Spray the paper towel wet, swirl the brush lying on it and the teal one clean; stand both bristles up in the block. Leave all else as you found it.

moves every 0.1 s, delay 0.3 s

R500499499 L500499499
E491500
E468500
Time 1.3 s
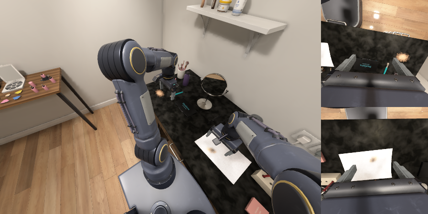C552 R575644300500600500444500583110e548540243 L511626378500600500444500583110e478536314 E556552

E435500
E402501
E376501
E363501
E363501
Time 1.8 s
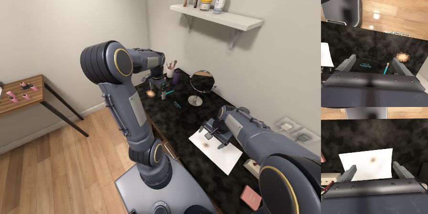C552 R568644308500600500436500577110e547540248 L496626378500600500436500577110e469536311 E550552

E378501
E407501
E443500
hold
hold
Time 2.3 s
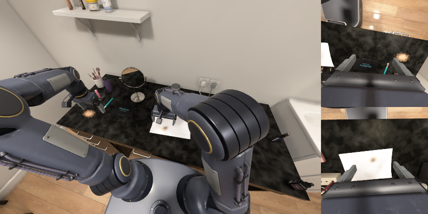C552 R500644333500600500401500514110e524540274 L399626337500600500401500514110e424536270 E508552

hold
hold
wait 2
R506497498500499500500
R513494496499499499496
R527489493497497498500
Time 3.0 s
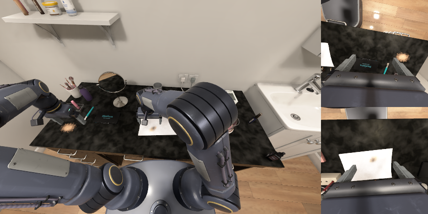C552 R485644332500600500400500500110e518540277 L385626321500600500400500500110e420536258 E500552

R540484491496496497493
R550480490495495496500
R555478488494494496496
R559479487494493495500
R560481487494493495496
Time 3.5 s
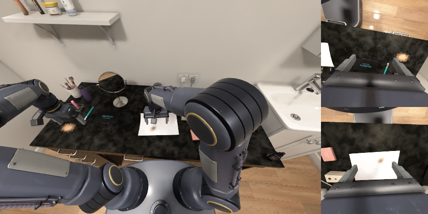C552 R498639329503600496400503495103e526537276 L385626321500600500400500500110e420536258 E500552

R561483487493493495500e534494489
R562485487493493496496e532496489
R562487486493493496500
R560490486493494495496
R562492487492494495500
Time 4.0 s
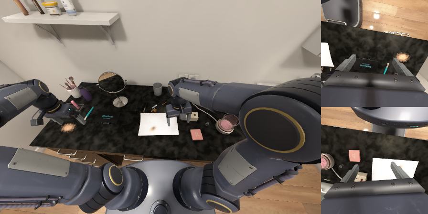C552 R529629323512598485402509481091e546531270 L385626322500600500400500500110e420536258 E500552

R562494487492493496497
R563496487492493496500
R561498487493493496496
R562500486492494496500
R562502486492494496500
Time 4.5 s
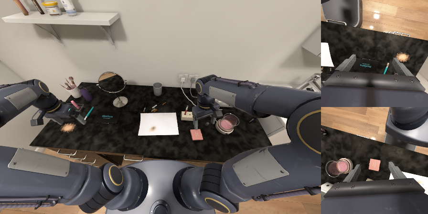C552 R561625317520594474406512469084e562531265 L385626322500600500400500500110e419536258 E500552

R561505487492493497500
R561507488492493497500e497501512
R561509488492494497500e492501519
R560511488493494496497e492503525
R561513488492494497500
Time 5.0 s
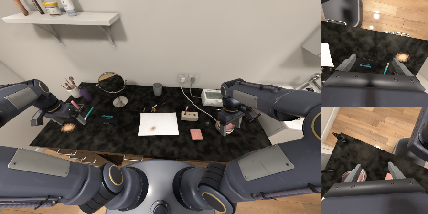C552 R593626310529589464411511456080e570532264 L385626322500600500400500500110e419536259 E500552

R561515488492494497500
R560518489492494497500
R560520489492494497500
R559522489492494498500
R558523489492494498500
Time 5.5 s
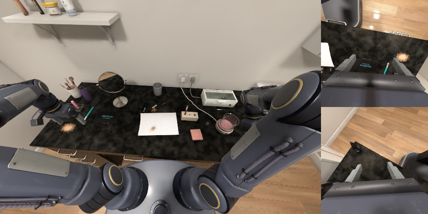C552 R621632304536582455416508447077e567535279 L385626322500600500400500500110e419536258 E500552

R552522490494495498500
R545521491494495498500
R532515494496496499500
R518509498498498499500
R508504499
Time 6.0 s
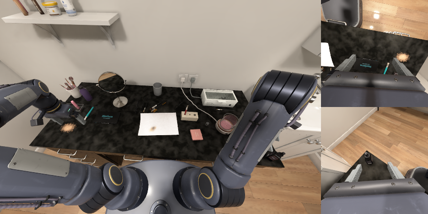C552 R650643298543574447421502439077e576547300 L385626321500600500400500500110e419536258 E500552

hold
R500500500
hold
R500500499500500500497
R501503499499500499497
R503507498497500498500
R505514496494500495500
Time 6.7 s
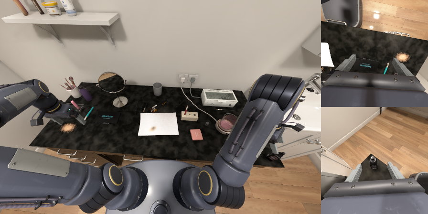C552 R660648297545571446423500436077e581554305 L385626321500600500400500500110e419536258 E500552

R508521493492501493489
R510525490491501493500
R512527488492501493495e502541530
R512524486494501495500
R512521485496501497497
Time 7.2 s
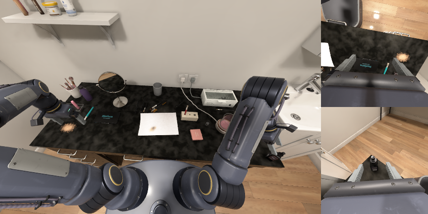C552 R662654295549563440423500436063e581561313 L385626321500600500400500500110e419536258 E500552

R512515486
R510513487
R506508491
R503504495
R501501498
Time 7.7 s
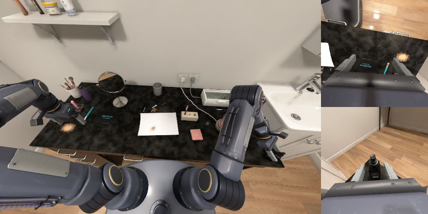C552 R668665289552553433422499438055e584578323 L385626321500600500400500500110e419536258 E500552

hold
hold
R500500499500500500460
R500500499500500499460
R500500499500500499460
hold
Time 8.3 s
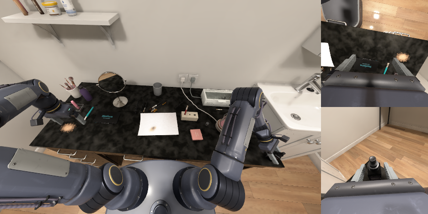C552 R670668286552553434422499438055e586580323 L385626321500600500400500500110e419536258 E500552

R500499499500500500460
hold
hold
hold
hold
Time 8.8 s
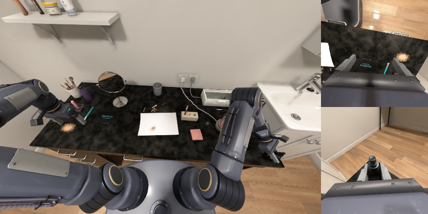C552 R670668286553553434422500438032e586580323 L385626321500600500400500500110e419536258 E500552

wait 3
R499499499
hold
hold
R500499499
hold
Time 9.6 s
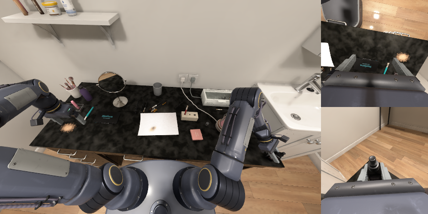C552 R670668286553553433422500438031e586580323 L385626321500600500400500500110e419536258 E500552

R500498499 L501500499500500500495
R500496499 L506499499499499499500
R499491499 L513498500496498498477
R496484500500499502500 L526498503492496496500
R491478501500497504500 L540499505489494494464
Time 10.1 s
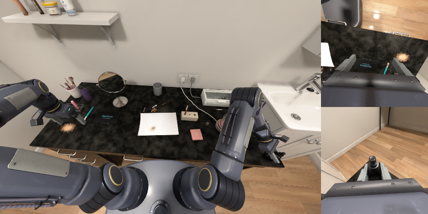C552 R670668286553553434422500438031e586580323 L385626321500600500400500500110e419536258 E500552

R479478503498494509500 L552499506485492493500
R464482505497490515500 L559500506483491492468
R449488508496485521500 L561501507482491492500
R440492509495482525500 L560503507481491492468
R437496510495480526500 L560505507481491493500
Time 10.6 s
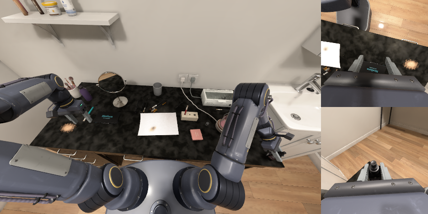C552 R666660287552556435425494434032e582570319 L401625323509598484401507490064e418537264 E500552

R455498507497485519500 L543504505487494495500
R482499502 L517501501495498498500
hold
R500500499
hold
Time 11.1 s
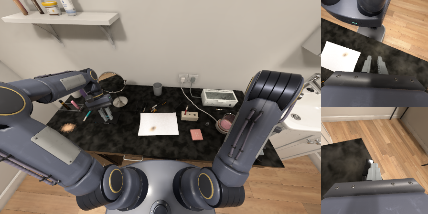C552 R638656291546571446457465417000e574549302 L432627327524587457405513472018e417542282 E500552

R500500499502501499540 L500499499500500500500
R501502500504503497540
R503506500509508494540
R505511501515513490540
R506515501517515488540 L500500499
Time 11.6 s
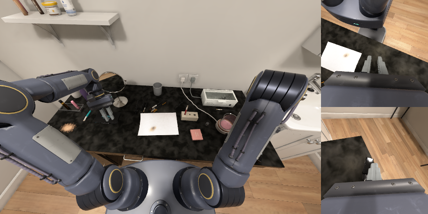C552 R637656292545571446457465417000e574548302 L432627327525586456405513472018e417542282 E500552

R505519501516514489533
R504522501512511492500
R502522500506506496500
R500521500503502499500
R500519499
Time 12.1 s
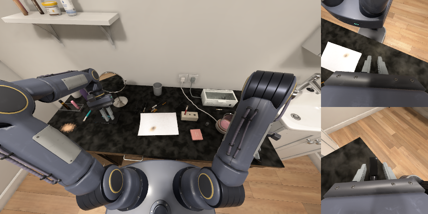C552 R640663292547576454436493423056e573552307 L432627327525586456405513472018e417542282 E500552

R500515499
R500510499
R499504500500500500460
R500501500500500500460
R500500500500500500460
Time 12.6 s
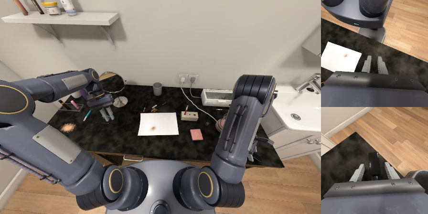C552 R640674292547577456432500427060e575560315 L432627327525586456405513472018e417542282 E500552

hold
R500499499500500500460
R500499499500500500468
hold
hold
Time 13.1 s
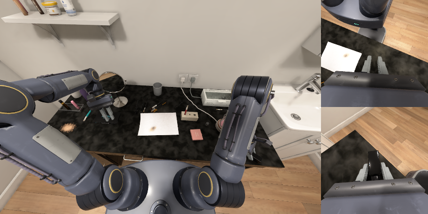C552 R640675293547577456432500427038e575562316 L432627327525586456405513472018e417542282 E500552

hold
hold
hold
hold
R500496499
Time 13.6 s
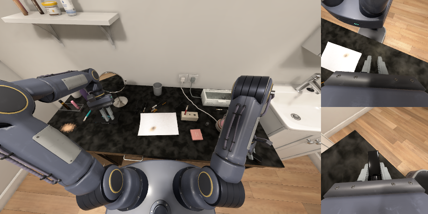C552 R640675292547577456432500427031e575562316 L432627327525586456405513472018e417542282 E500552

R500491499
R500484499502500500500
R501479500504501501500
R504480504511502503500
R507484508518503506500
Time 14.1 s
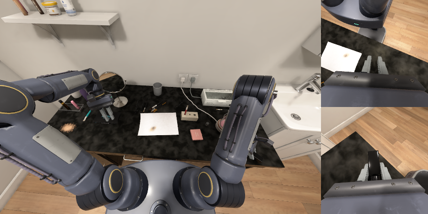C552 R640673292547577456432500427031e575560314 L432627327525586456405513472018e417542282 E500552

R508490512525505509500
R510494515530506510500
R511496516531506511500e529489445
R510496515529506512500e526496454
R509496515526506513500e523501463
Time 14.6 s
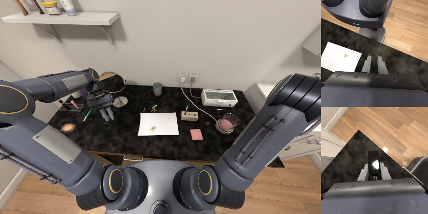C552 R643665297536591480427514433031e582546294 L432627327525586456405513472018e417542282 E500552

R509496514525506513500e523506471
R509497515525506515500e524510476
R509497516526506518500
R509497518528507521500
R510497518529507523500
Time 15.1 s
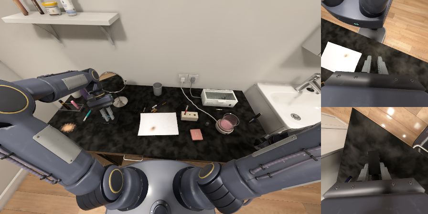C552 R648663304517597520416524451031e596544271 L432627327525586456405513472018e417542283 E500552

R509498516527505523500
R508502512522503519500
R505506508515502514500
R502510504508502509500
R500511501503501504500
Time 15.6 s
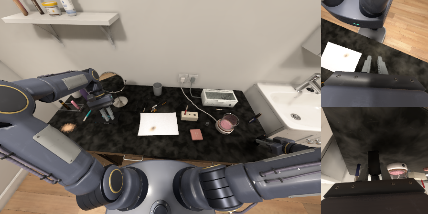C552 R654662314486574566404507471031e612556263 L432627328525586456405513472018e417542283 E500552

R499509500501500501500
R498506499501500500537
R499502499500500500500
hold
hold
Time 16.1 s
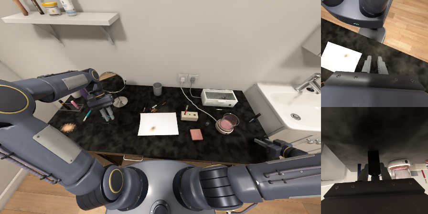C552 R655667316479564574404500473031e620567261 L432627328525586456405513472018e417542283 E500552

hold
hold
hold
hold
R499499499498500499500
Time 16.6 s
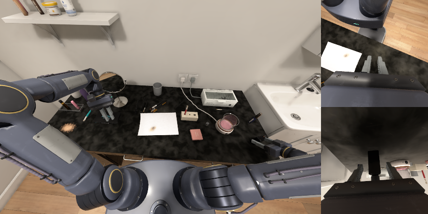C552 R655667316479564574404499473068e621567261 L432627328525586456405513472018e417542283 E500552

R499498499494500498500
R499498499487500496500
R499497499480500495500
R499496498473500493500
R500495497470500492500
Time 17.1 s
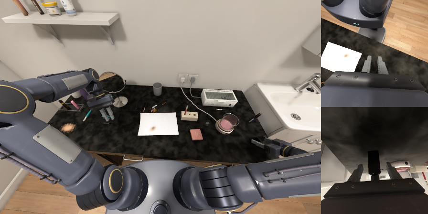C552 R655667316481569570404500474068e620566262 L432627328525586456405513472018e417542283 E500552

R500493497469500491500
R501493496469500491497
R501494495468500491497
R501497494467500491495
R501501493467500491500
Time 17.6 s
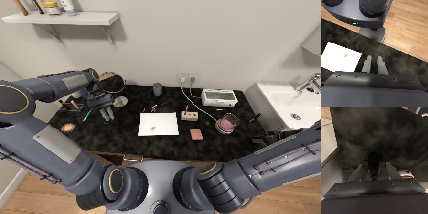C552 R655665315492596527404499474068e608556275 L432627327525586456405513472018e417542283 E500552

R502504492467500491500
R502505491467500491500
R501504492467500491496
R501503492468500491500
R501503493469500492497
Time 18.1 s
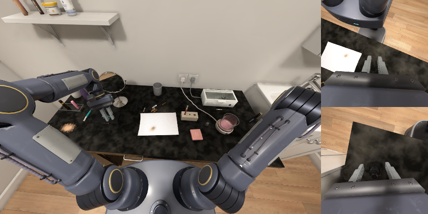C552 R656665312508595470403500474063e598559297 L432627327525586456405513472018e417542282 E500552

R501504494473500493500
R500504495477500494500
R500502496485500495500
R499502498491500497460
R500501498496500499460
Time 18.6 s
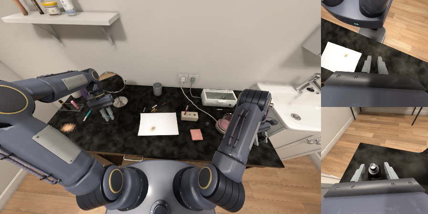C552 R657667308520563425403500474056e592580320 L432627327525586456405513472018e417542282 E500552

R500500499499500500460
R500500499500500500468
hold
hold
hold
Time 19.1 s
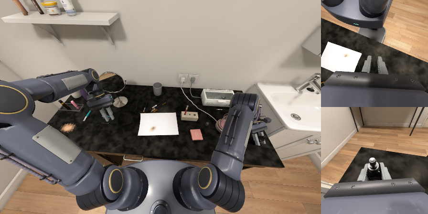C552 R657668308522553418403500474031e591589324 L432627327525586456405513472018e417542282 E500552

hold
R499496498 L505500500498496502482
R499490497 L512500500494490505500
R499480496 L525500502489480510500
R498471495501501500500 L536502503484470516500
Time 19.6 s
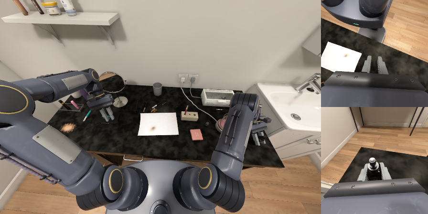C552 R657668308522553418403500474031e591589324 L432627327525586456405513472018e417542282 E500552

R491466492501503499500 L545505504479463521500
R481465489501506498500 L550508504477460523500
R466470488502510497500 L550512504476461525500
R452475486502514496500e476468491 L550515503476462526500
R443481485502516495500e473470491 L545519501479468525500
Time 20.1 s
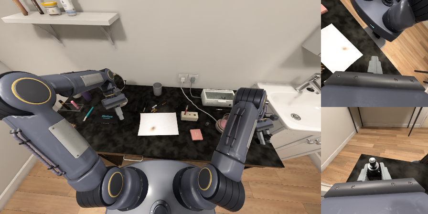C552 R655656305521554418403501476031e588580321 L450628329526579445431476432000e422544291 E500552

R438484485502518494500e474471489 L539520497483474521500
R438486486502519494500e476473487 L527519491489484513500
R436487488501520494500e477475487 L517518487494491507500
R435489490501520495500e477478487 L508513489
R435490491500520495500 L503507492
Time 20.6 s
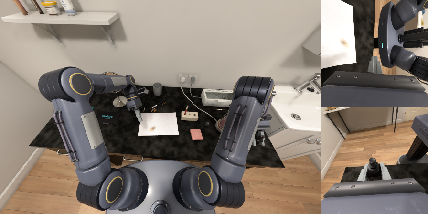C552 R628645298504556417401511503031e576562315 L474637330530568433494432427000e437550307 E500552

R436492492499519494500
R435494494498520494500 L500500498
R435496496498520495500
R436497497497520495500
R436499498496520495500e477493492
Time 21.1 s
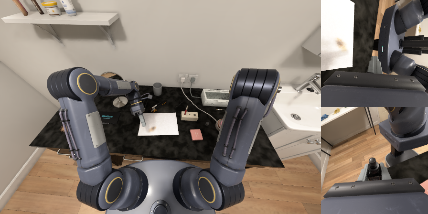C552 R594640293482557420409522536031e564550307 L477643326531567433500429429000e439552310 E500552

R436501500496519495500e476495494
R436502502496519496500e476497496
R437503503495519496500
R436506505494520496500
R436508506493519496500
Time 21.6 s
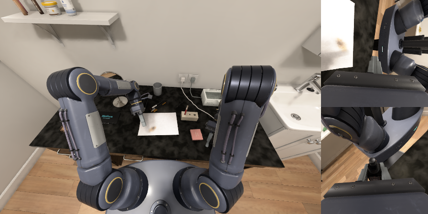C552 R561639292461555427429532563031e553544301 L477642326531567433500429429000e439552309 E500552

R436509507493519497500
R437510509493519497500e472508505
R436512511492519497500e469511507
R438514512492518498500e470514508
R439515513491518498500e472516508
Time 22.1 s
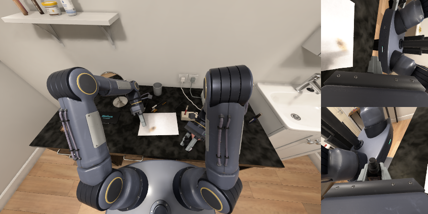C552 R528643295441550437455545577031e541545301 L477643326531567433500429429000e440552309 E500552

R439517514491518499500e473517509
R438519515491518499500e472520510
R440520516490517499500e473522510
R447518516491515500500e477522510
R454517515492513500500e480521509
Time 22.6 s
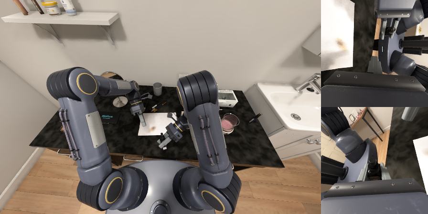C552 R499650301427545448480558579031e525552304 L477642326531567433500429429000e440552309 E500552

R468512511494509500500
R481508506497506500500
R491503503
hold
R500500500
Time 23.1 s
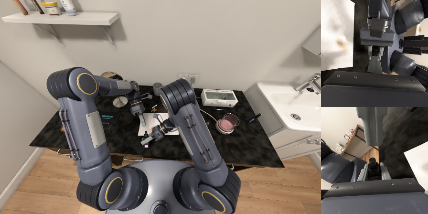C552 R472659308416538461499570571031e514562308 L477643326531567433500429429000e440552309 E500552

hold
hold
hold
R501500499
L501499498
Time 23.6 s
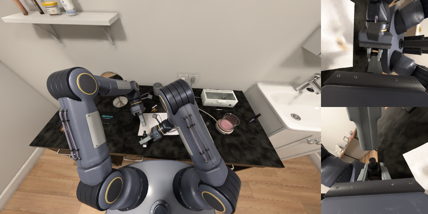C552 R471660309415538462500570571031e513562309 L477643326531567433500429429000e440552309 E500552

hold
hold
hold
L503505495
L506510490
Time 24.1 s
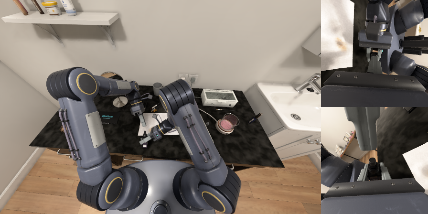C552 R471660309415538462500570571031e513563309 L478643326531567433500429429000e440551309 E500552

L506514485
L503516483
L501515484
R500498501500501501500 L500512487
L500504494
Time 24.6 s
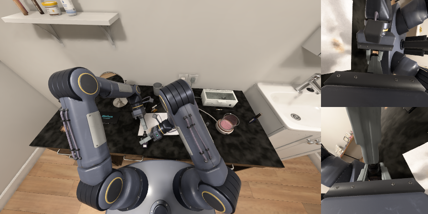C552 R471660309415538462500570571031e513563309 L479647321531567433500429429000e440552310 E500552

L500496501
L500491507
L501490508
L501498500
L501509490
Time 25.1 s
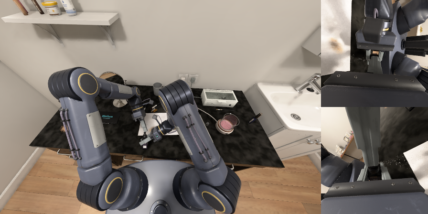C552 R471660308415538462500571571031e513563309 L479648321531567433500429429000e440552310 E500552

L500513486
L500512487
L500505494
R500494505 L500497502
L501491507
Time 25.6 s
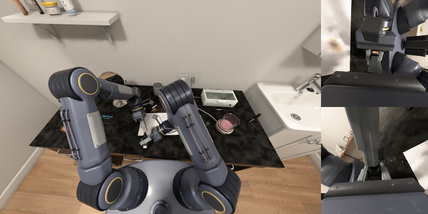C552 R471661308416538462500571570031e513563309 L479649320531567433500430429000e440552310 E500552

L501490508
L501498500
L500509490
L500514485
L500512487
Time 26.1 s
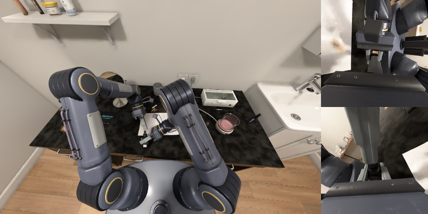C552 R471660309415538463500571571031e513563309 L479646322531567433500429429000e441552310 E500552

L500505494
L501497502
L501491507
L501490508
L501498500
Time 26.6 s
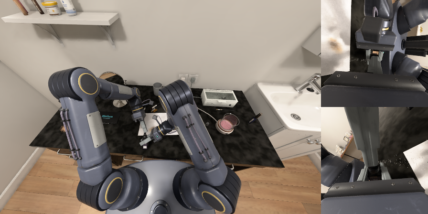C552 R471661308416538462500571570031e513564310 L479649320531567433500429429000e440552310 E500552

L501509490
L500514485
L500512487
L500505494
L501497502
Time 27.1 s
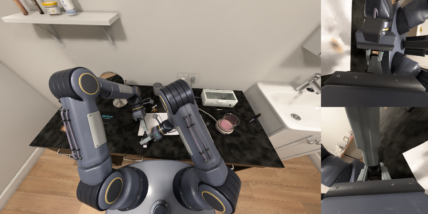C552 R471660308416538462500571570031e513563309 L479648320531567433500429429000e441552310 E500552

L501491507
L501490508
L501498500
L500509490
L500514485
